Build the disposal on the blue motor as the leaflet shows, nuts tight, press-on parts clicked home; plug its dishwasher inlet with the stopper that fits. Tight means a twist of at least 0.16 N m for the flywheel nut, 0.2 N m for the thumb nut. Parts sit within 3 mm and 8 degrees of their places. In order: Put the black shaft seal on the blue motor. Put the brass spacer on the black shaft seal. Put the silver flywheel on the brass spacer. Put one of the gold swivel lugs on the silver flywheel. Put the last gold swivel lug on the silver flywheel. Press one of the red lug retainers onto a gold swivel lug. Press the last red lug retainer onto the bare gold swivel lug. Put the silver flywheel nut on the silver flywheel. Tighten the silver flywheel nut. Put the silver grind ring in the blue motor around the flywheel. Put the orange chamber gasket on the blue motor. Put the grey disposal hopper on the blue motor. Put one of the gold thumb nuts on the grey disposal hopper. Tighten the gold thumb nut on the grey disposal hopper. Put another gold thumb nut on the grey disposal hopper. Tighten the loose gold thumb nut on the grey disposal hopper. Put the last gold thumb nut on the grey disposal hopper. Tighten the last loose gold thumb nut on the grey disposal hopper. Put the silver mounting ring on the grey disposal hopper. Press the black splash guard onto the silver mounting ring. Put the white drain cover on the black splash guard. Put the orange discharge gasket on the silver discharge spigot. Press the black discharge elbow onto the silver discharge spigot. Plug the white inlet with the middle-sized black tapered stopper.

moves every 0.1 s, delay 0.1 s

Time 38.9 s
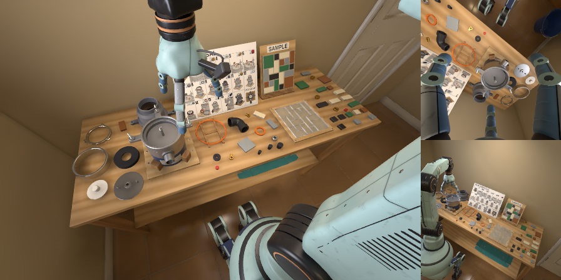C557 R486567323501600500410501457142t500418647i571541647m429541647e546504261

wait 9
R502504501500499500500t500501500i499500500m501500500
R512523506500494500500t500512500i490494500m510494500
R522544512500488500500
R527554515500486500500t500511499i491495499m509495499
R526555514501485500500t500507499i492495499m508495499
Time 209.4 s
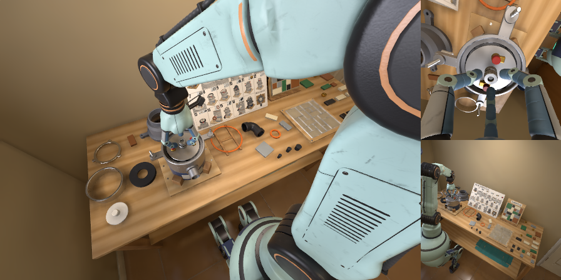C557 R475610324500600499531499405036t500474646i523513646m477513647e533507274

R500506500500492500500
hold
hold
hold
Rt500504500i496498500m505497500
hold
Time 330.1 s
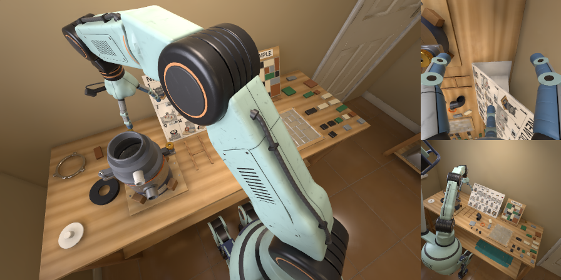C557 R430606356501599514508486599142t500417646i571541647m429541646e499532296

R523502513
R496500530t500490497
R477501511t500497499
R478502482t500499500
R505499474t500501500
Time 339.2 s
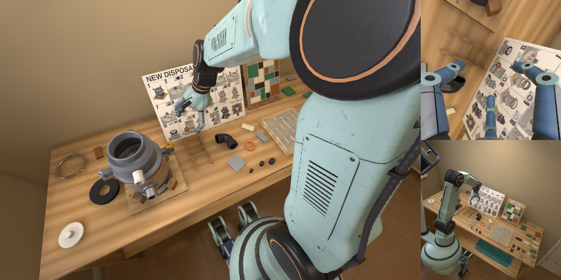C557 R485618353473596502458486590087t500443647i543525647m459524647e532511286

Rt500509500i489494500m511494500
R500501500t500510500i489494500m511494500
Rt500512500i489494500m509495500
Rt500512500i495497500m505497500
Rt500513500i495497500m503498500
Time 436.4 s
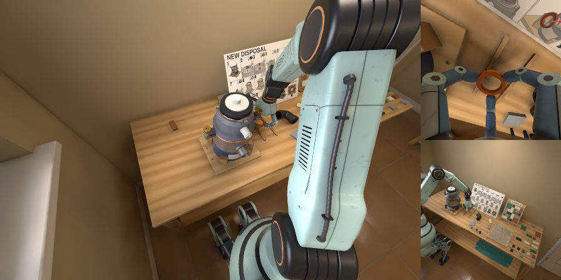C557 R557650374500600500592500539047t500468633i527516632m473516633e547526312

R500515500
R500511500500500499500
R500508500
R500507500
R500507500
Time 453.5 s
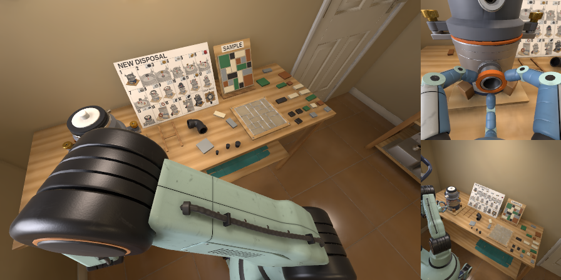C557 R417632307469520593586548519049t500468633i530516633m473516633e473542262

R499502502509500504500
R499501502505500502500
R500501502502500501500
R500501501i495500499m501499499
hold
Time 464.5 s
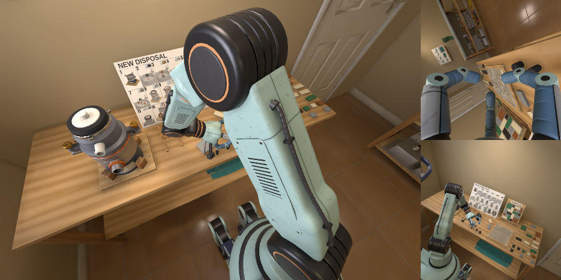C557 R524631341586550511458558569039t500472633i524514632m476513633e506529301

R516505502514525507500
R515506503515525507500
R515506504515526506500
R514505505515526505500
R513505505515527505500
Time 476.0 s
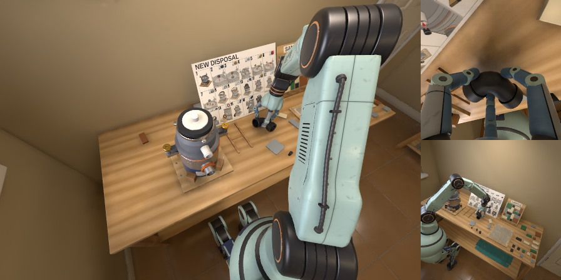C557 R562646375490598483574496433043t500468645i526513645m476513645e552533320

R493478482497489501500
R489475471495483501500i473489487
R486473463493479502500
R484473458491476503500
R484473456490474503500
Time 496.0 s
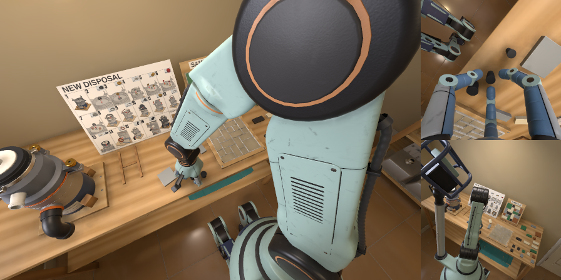C557 R481651308500600500439500579034t500475647i522512647m479513647e519514284

hold
hold
Rt500505500i496498500m504497500
hold
Rt500505500i495498500m505497500
Rt500505500i495498500m505497500
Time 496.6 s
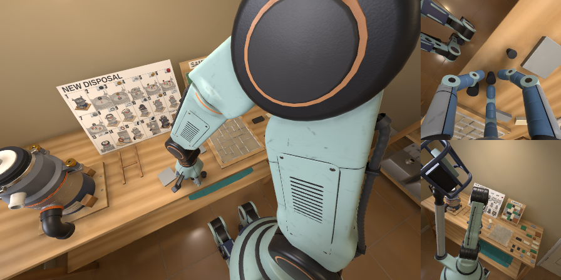C557 R481651308500600500439500579027t500479647i519511647m482510647e519514284

Rt500505500i496497500m505497500
Rt500505500i496497500m505497500
Rt500505500i495497500m505497500
Rt500501499i499500499m502499499
Rt500504498i495497497m506497497
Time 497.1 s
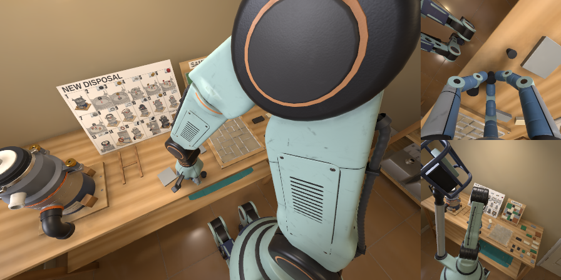C557 R481651308500600500439500579016t500485647i514508647m486508648e519514284

Rt500506497i493495496m508495495
Ri493496496
Rm507496496
hold
hold
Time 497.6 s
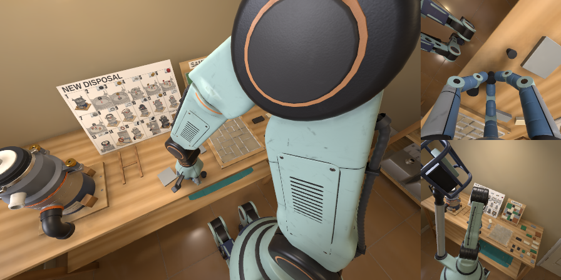C557 R481651308500600500439500579014t500485647i514508646m487507647e519514284

R500493501
R500485500
R500482500500499500500
R499483499500497499500
R498487499501493498500
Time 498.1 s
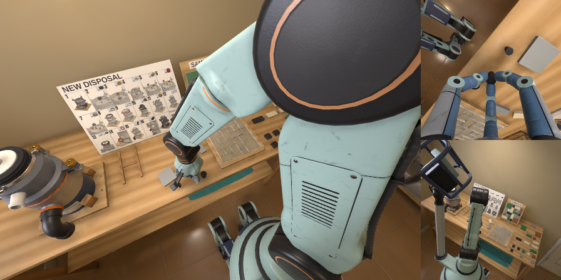C557 R481645308500600500438500578014t500485647i514508646m487507646e523512281

R497491498501488496500
R496496496501481494500
R495501495501475493500
R495503494500472492500
R495503495500472491500
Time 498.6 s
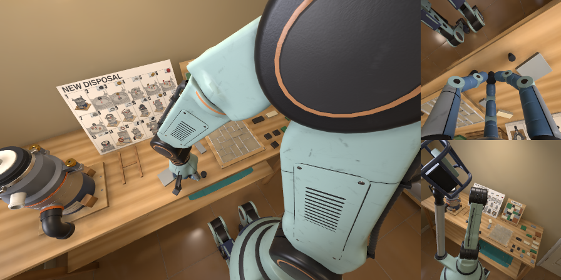C557 R480642306509600504416505554014t500485647i514508646m487507646e522512279

R496502495501471491500
R496502494501471491500
R496501495501472491500
R496501495501472491500
R496501495502472490500
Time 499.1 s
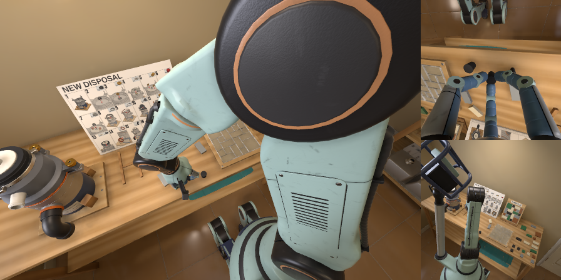C557 R478643304521597514402521503014t500485647i514508646m488507646e515514279

R496500495502472490500
R494499495502472489500
R493498495503472489500
R492497495503472489500
R492497494503473488500
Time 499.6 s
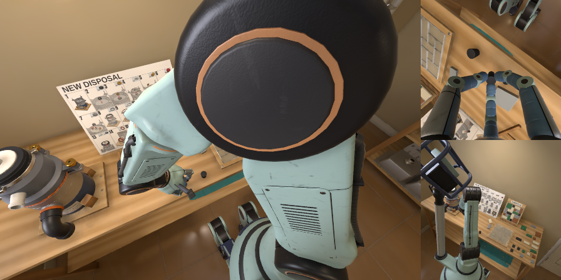C557 R475642302528591532420540456014t500485647i514508646m488507646e509516277

R491496495504473488500
R489495495505473488500
R487494494505474488500
R485494493505474487500
R483493493506475487500
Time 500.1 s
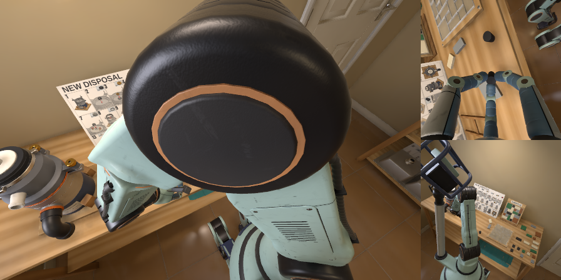C557 R468639299527581553462559429014t500485647i514508646m488507646e502518271

R481492493507475487500
R479491492508475487500
R476489491509475487500
R474488490510476486500
R471488489510477486500t500506497i494496498m506495497
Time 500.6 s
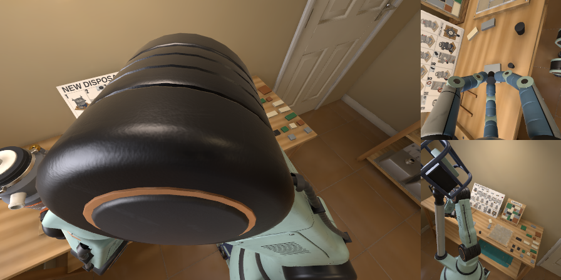C557 R456633296515565574513573433014t500485647i514508646m488507646e495521264

R468487488511478487500
R465486486512478487500
R462485484513479487500
R460484482514480487500
R460484481514481488500
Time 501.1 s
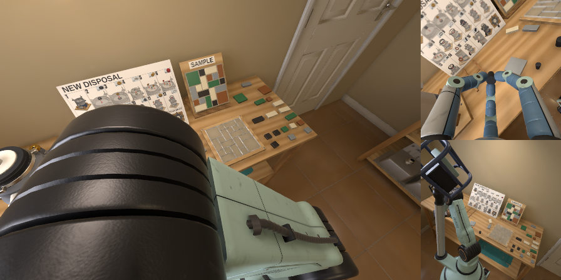C557 R437625288497546589554576463014t500485646i514508647m487507647e487526255

R459484479514482489500
R459485478513484491500
R459485476513486492500
R460485475513487492500
R461485474514488493500
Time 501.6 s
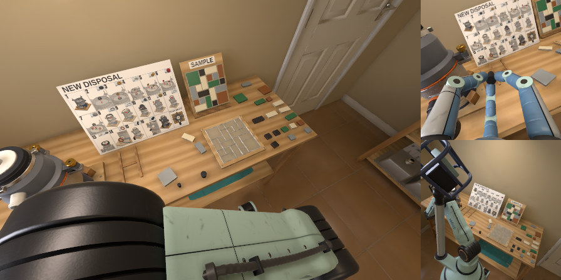C557 R414616276477525594574568500014t500485646i514508647m487507647e479534245

R462485472513488494500
R464486471513489494500
R464486470513490494500
R465487473513491495500
R470490487510493497500
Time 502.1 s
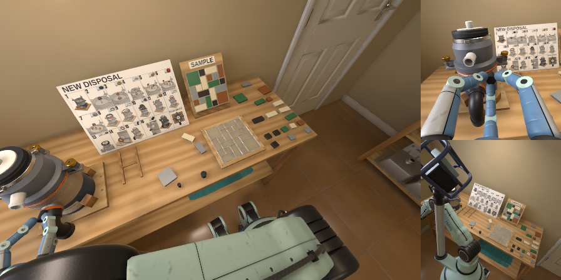C557 R394607261461507592579554529014t500485646i514508647m487507647e473543236

R477494502506496498500
R487498507503498499500
hold
hold
hold
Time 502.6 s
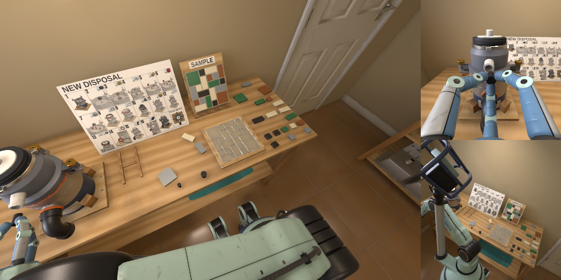C557 R385605260457500590578549538014t500485646i514508647m487507647e470548235

R497499503499499501500
R494498506
R493498507
R495500507
R497500504
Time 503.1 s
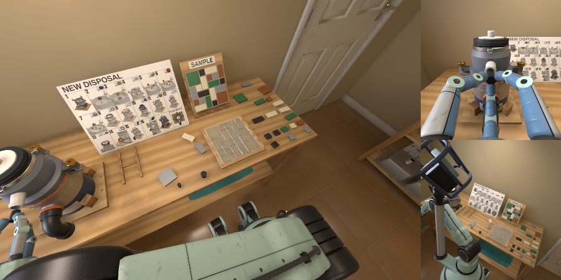C557 R383604262456500590578550538014t500485646i514508647m487507647e469548236

hold
hold
Rt500505498i493495496m506496497
Rt500507497i492494495m508495496
R499500502t500511494i486491491m514492492
R498500504t500515492i482489489m518489489
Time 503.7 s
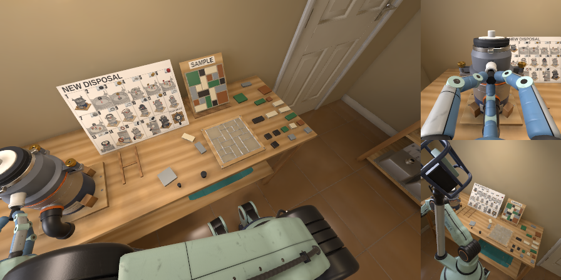C557 R383604263456500590578550538014t500485646i514508646m487507647e469548236

R498500505
R498500505
R498500505
R497500505500501500500
R497500505
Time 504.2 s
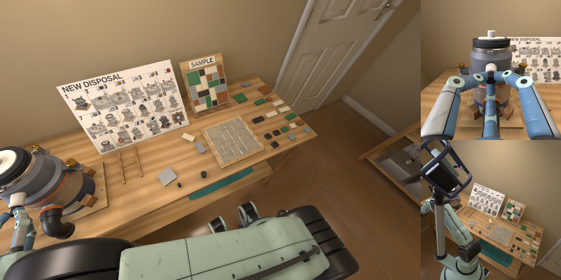C557 R382604265456500590578550538013t500486646i513507646m488507646e469549238

R498500505
R498500505
R498500506
hold
hold
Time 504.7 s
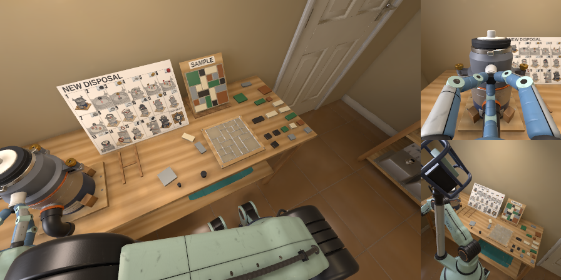C557 R381604267457500590578550537012t500486646i513507646m488507646e468549239

R500500501
hold
hold
hold
R500500500
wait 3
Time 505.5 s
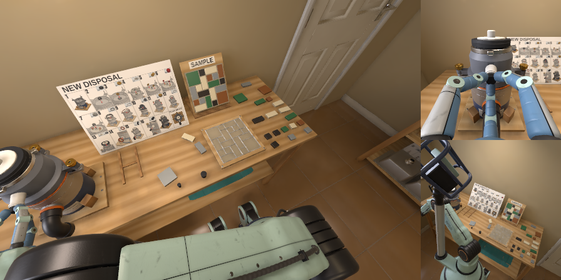C557 R381604267457500590578550537013t500486646i513507646m488507646e468549238

R500500501t500513493i484489490m517490489
R500500502t500507497i492495496m508495496
R499500504t500499500i500501500m500500501
R498500504t500498500i502501500m498501500
R498500504t500496500i504502500m496502500
Rt500488500i510506500m489507499
Rt500483500i515509500m484510499
Rt500487500i511506500m487508500
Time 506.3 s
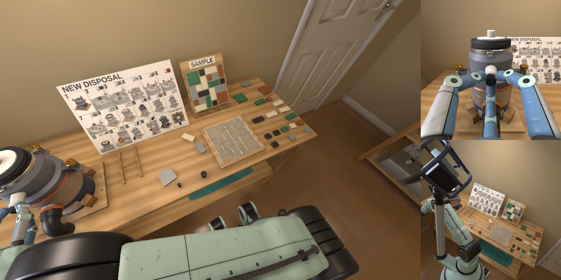C557 R380604268457500590578550537023t500480646i517510646m484509646e468549239

Rt500495500i505503500m494504500
Ri500500501m499500501
Rm501499501
Rt500501500
hold
R502500497
R504500493
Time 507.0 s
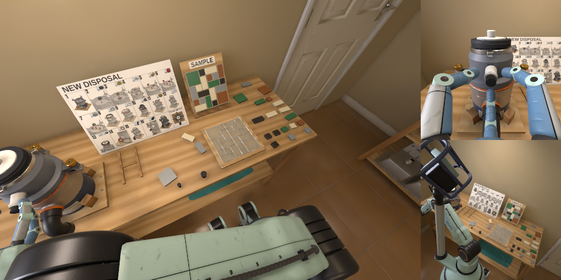C557 R380604268457500590578550537046t500469646i526515647m473515647e468549239

R506500487
R509500480
R512500475
R513500472
R513500471
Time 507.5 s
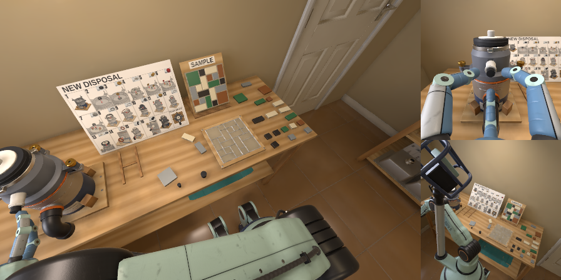C557 R384604259457500590578550537045t500469646i526515647m473515647e470548234

R514500471
R510500479
R504500490
hold
R500500501
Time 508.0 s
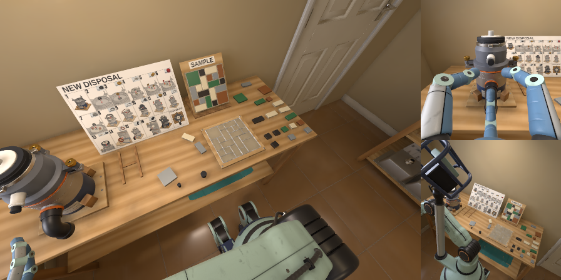C557 R390604247457500590578550537045t500469646i526515647m473515647e472548228

hold
hold
hold
hold
hold
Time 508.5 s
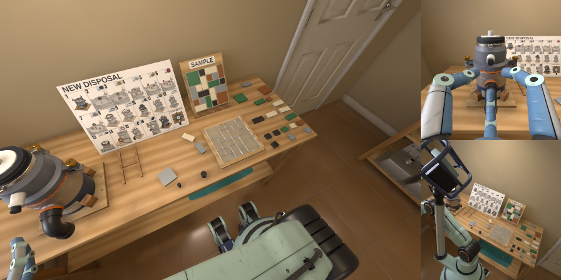C557 R390604248457500590578550537045t500469646i526515647m473515647e472548228

hold
hold
hold
hold
hold
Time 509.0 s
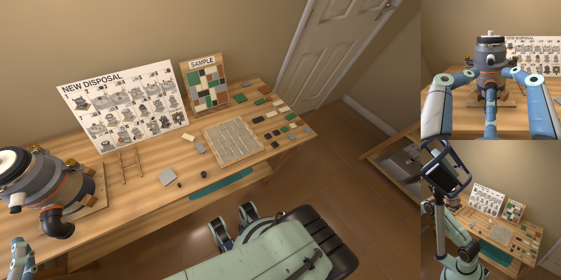C557 R390604248457500590578550537045t500469646i526515647m473515647e472548228

done
